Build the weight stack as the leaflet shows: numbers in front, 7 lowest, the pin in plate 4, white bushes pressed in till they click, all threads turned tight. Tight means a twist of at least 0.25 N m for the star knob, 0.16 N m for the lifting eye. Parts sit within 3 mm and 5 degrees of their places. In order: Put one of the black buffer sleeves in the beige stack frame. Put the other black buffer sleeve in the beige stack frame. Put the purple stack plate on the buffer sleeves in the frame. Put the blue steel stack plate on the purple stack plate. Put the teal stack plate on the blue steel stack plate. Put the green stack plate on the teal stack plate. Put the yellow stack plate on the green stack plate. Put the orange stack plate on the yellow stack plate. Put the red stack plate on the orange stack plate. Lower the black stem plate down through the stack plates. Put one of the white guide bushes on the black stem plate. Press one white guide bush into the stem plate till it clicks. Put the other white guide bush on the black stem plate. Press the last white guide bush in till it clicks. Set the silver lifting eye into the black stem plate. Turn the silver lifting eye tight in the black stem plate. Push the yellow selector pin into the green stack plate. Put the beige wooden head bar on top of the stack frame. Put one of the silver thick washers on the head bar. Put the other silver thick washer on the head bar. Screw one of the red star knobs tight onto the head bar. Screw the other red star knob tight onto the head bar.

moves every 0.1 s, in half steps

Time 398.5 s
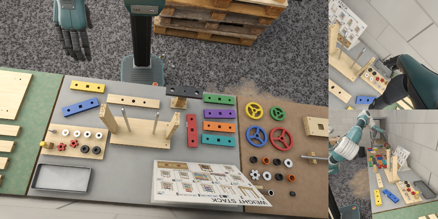C569 R456610343501600500504500400096t515488623i521606624m504606625r487607622l472604602e393602405

R502498502
R504500502
R508502502500500496500
R514504502500502492500
R520506501502502484500
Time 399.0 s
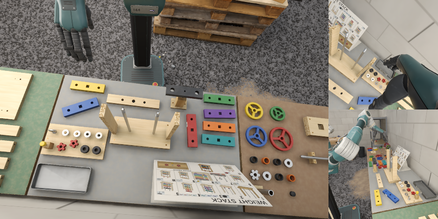C569 R457611343503600501504500400096t515488623i521606624m504606625r487607622l472604602e393602404

R528510501505504478500e494508500
R536512499507506472500e494508502
R544512501509508466500e492512500
R550512501511510458500e490518498
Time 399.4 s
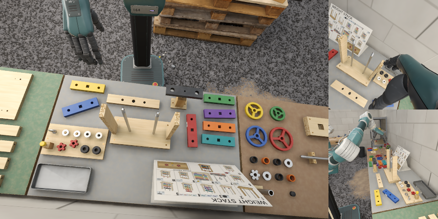C569 R465613342523597505500505400096t515488623i521606624m504606625r487607622l472604602e392604404

R556510504515512452500e490518498
R560506506522514447500e490522496
R562502506526516441500e488524498
R562496506532520435500e486526500
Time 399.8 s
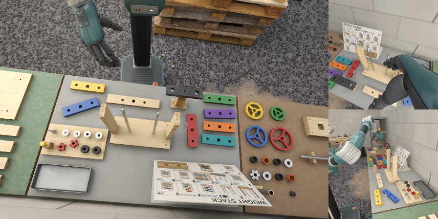C569 R477614343554583513495518402096t515488623i521606624m504606625r487607622l472604602e391608403

R560490506538524431500e486526500
R556482504546526427500e486528500
R550474499554528424500e486528500
R540468493562530420500e486530500
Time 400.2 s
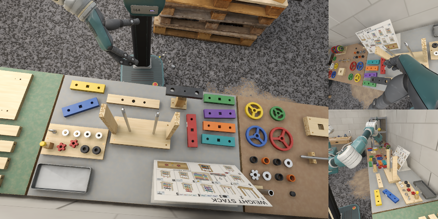C569 R491609343593533518497554416096t515488623i521606624m504606625r487607622l472604602e388613403

R528464485570532418500e484532502
R515462474577534416500e484536502
R501464464583534416500e486534502
R485470454589532415500e486532504
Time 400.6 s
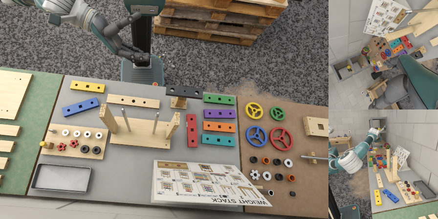C569 R495599338597476499520583448096t515488623i521606624m504606625r487607622l472604602e386619403

R468480443595530411500e486532506
R454494435599530409500e484534508
R440512428599530409500
R432532428599530407500
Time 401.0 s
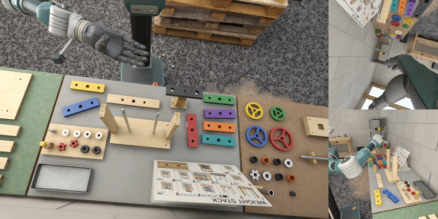C569 R483596321553440441575566500096t515488623i521606624m504606625r487607622l472604602e383625404

R424552430599530405500
R418570434597530403500
R414588441593532403500e488532512
R411604451589536403500e488526514
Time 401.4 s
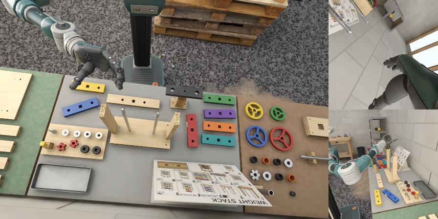C569 R463612304502479402600496503096t515488623i521606624m504606625r487607622l472604602e380631407

R415612467583540404500e488528514
R417624482579544406500e488524516
R420630496573548410500e490524514
R426628508565552414500e492522512
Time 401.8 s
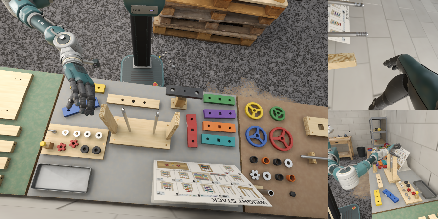C569 R444641300479543412570444456096t515488623i521606624m504606625r487607622l472604602e377637410

R443604516556550418500e492514512
R459576521548550421500e496510506
R469558525542550427500e500506500
R477552527538550435500e502504496
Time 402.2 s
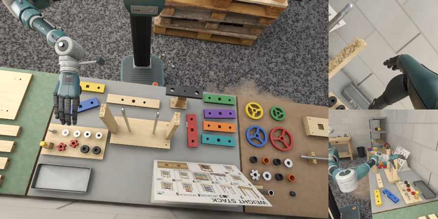C569 R434662305490581442510443419096t515488623i521606624m504606625r487607622l472604602e376639411

R479550529534548441500e500502500
R483546532530546447500
R485540534527544455500
R489536534527540463500
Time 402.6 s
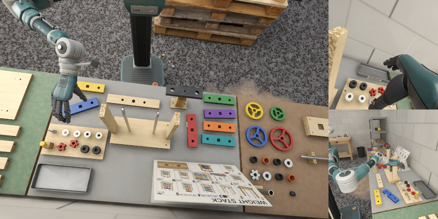C569 R430672312509592462462468413096t515488623i521606624m504606625r487607622l472604602e376640411

R493532532523536469500
R493526530519534475500
R495522528517528478500
R495518524515524482500
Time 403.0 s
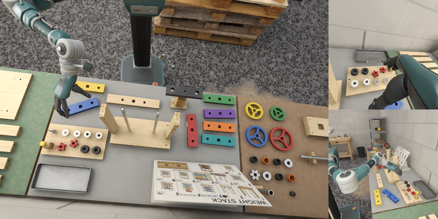C569 R429679319521594471437490423096t515488623i521606624m504606625r487607622l472604602e376641411

R497514518512518488500
R500508514508512492500
R500504508504506496500
hold
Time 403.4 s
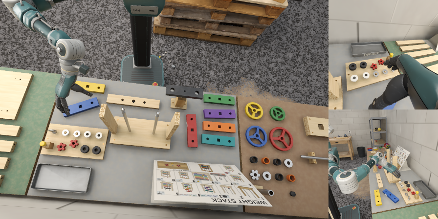C569 R428681322524594475429500430096t515488623i521606624m504606625r487607622l472604602e376642411

R502500502
hold
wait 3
R502496504
R504496504
